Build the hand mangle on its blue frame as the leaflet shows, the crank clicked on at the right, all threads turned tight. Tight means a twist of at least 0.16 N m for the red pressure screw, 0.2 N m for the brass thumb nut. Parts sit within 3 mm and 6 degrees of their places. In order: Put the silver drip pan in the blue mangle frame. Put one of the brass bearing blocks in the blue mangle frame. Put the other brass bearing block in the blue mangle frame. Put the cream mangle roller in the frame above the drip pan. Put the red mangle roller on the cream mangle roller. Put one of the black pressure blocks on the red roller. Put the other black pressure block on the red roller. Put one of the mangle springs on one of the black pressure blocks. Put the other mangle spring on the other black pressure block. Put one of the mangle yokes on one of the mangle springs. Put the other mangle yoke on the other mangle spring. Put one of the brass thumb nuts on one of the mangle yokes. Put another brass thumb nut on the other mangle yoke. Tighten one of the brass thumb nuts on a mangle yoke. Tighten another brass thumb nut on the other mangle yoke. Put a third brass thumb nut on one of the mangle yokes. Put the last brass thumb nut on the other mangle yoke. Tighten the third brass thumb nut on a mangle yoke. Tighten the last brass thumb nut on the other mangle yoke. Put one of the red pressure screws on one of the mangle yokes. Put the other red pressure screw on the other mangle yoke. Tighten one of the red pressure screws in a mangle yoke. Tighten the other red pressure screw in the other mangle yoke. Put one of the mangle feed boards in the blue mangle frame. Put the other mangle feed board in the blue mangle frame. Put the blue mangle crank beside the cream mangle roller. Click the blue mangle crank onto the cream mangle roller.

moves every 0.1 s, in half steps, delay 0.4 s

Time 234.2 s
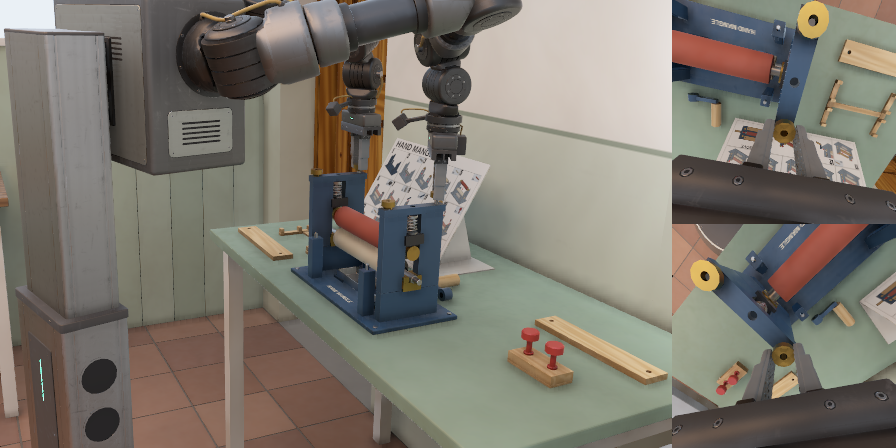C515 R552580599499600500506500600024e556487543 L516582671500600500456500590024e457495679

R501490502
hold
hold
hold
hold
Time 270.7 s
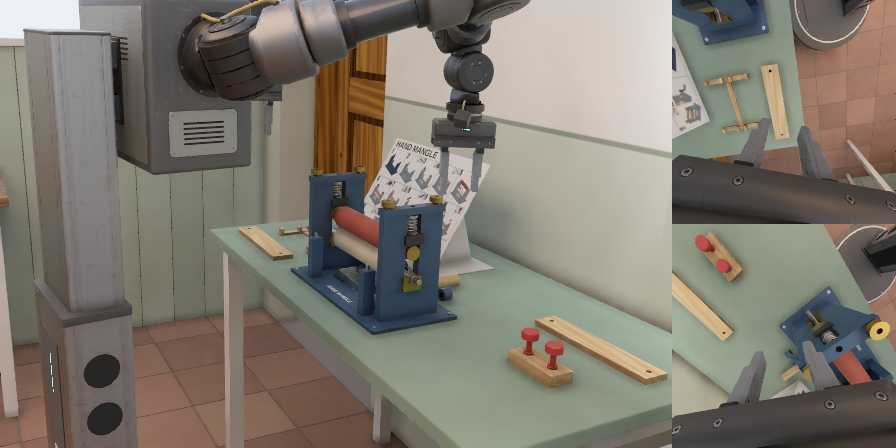C515 R563574576499600500400499507046e555484520 L466568696500600500400500500035e417474722

L501498496 B527498420
L499498498500502500500 B527498419
B526498421
L499500498500500500500 B525498425
L497500499 B523498429
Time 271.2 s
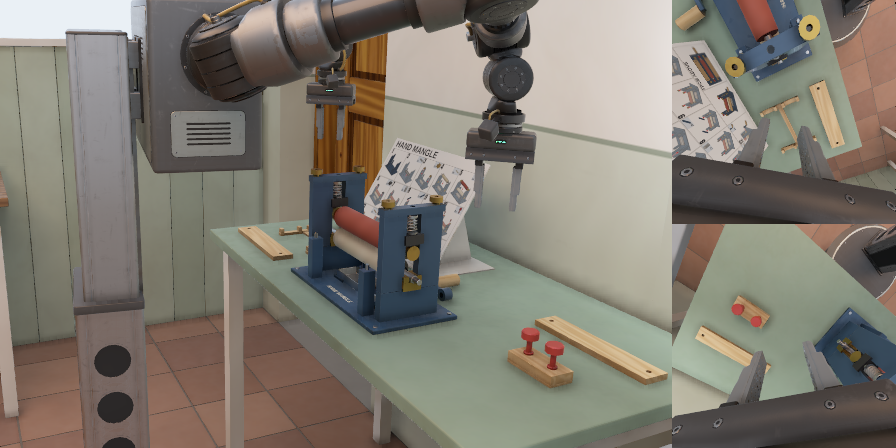C515 R571575544499600500405499532046e547484488 L508568684500600500403500526035e472474721

B522498435
B520498442
B517499452
R499498503 B513499460
L498498505 B510499469
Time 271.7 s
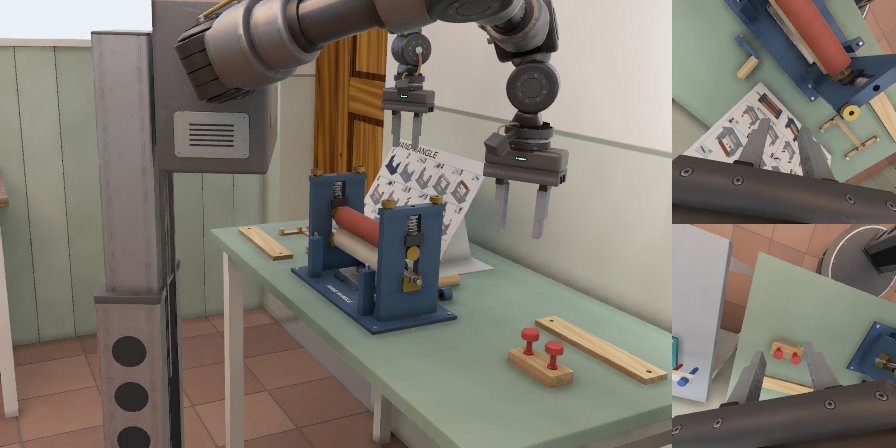C515 R568575504499600500420499559046e531484460 L551568656500600500416500555035e523474705

R498498505 B507499478
L497500503 B503499489
L497500503
R499498503
R499498503
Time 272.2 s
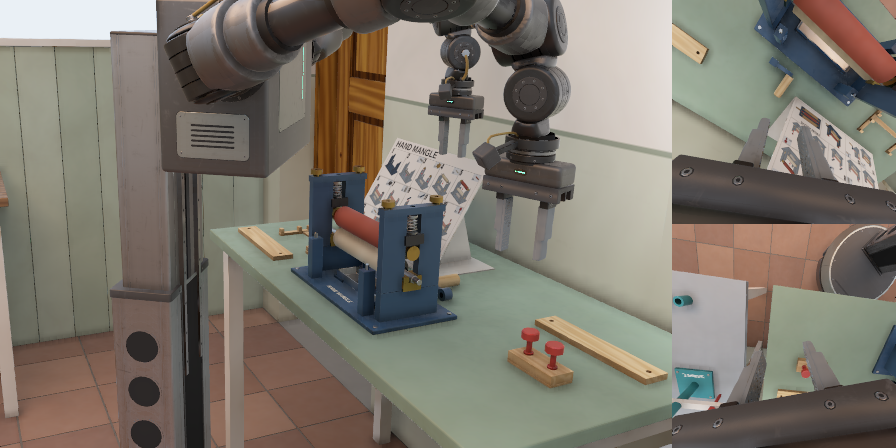C515 R564575487499600500428499570046e521484449 L568568640500600500424500566035e546474692

hold
hold
hold
hold
hold
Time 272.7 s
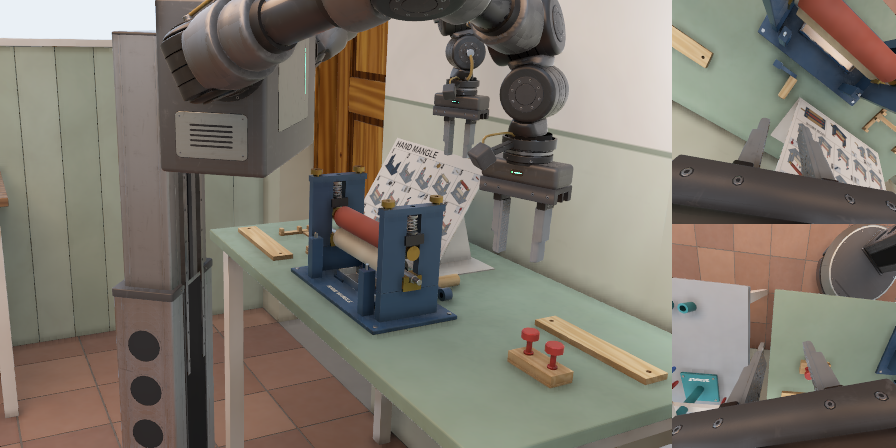C515 R563574487499600500429499570046e520484449 L568568640500600500425500566035e547474692

R506510513500490500500 B500500500
R517526526500476500500
R535548547500456500500
R548566566500438500500
R554582579499428498500
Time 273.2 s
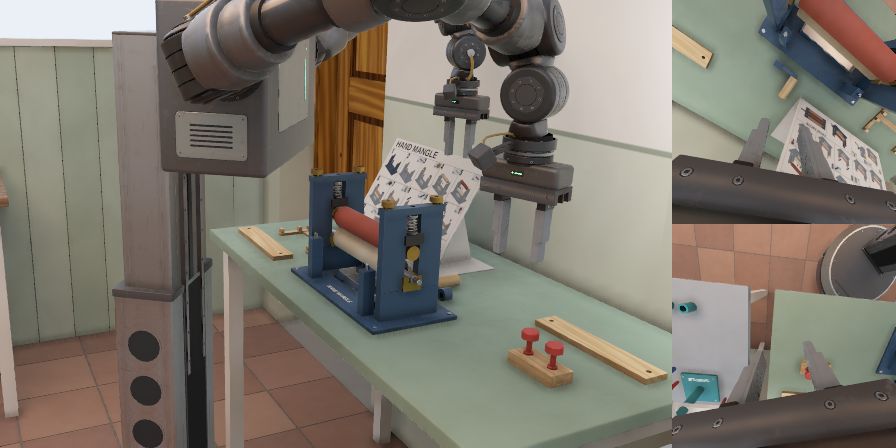C515 R563575486499600500428499570046e521484449 L568568640500600500425500566035e547474692

R558588582499426498500e570550592
R556592582499426498500e563552599
R556592582501424497500e556560603
R558592582501424497500e547574600
R557588580501424497500e536582604
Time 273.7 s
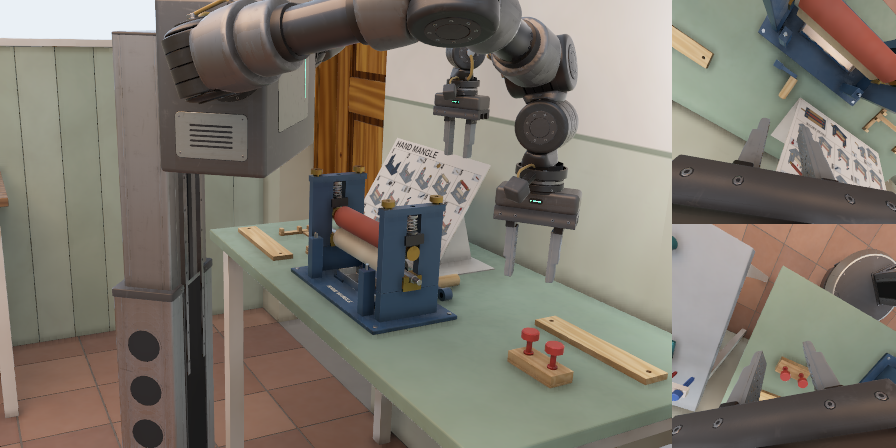C515 R574591502499600500404499527046e537494467 L568568640500600500425500566035e547474692

R554584579499428498500e528586607
R549570570499436498500e515578600
R536546551501454497500e508558573
R520528529501472497500e502538542
R510512511e500514519
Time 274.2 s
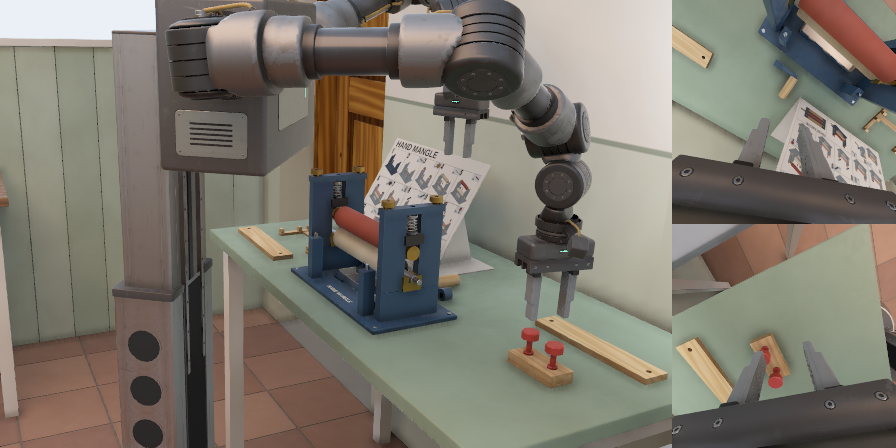C515 R589615523499600500409499460046e548514494 L568568640500600500425500566035e547475692

R503504503499496498500e498504507
hold
R500500500
hold
hold
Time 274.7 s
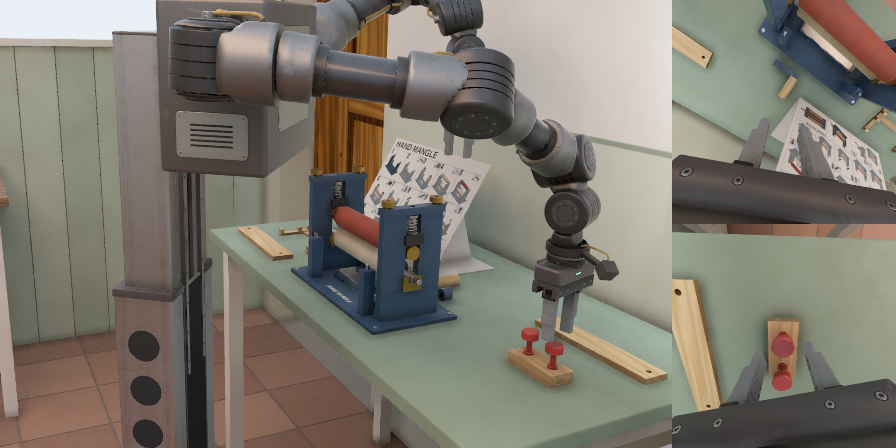C515 R596624533500600500425500434046e549522506 L568568640500600500425500566035e547474692

hold
R499500498
hold
hold
hold
R498502501500512500500
